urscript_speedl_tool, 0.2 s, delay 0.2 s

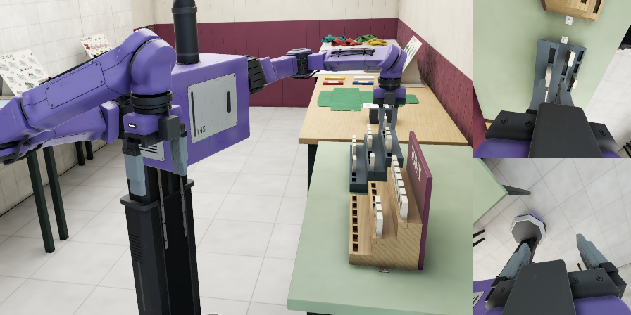R -149 318 786, 0 100 0, -58 0 -81, 94. L 459 445 1466, 0 100 -1, -98 0 22, 26. Base. Camera 648, -1 34 94, 100 4 0

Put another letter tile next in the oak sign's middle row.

speedl(in_tool([0.000, 0.000, 0.000, 0.00, 0.00, 0.00]), a=5) # right
rq_move(0) # right
speedl(in_tool([-0.126, -0.011, 0.086, 0.00, 0.00, 0.00]), a=5) # left
rq_move(185) # left
set_base([0.000, 0.000, 0.00])
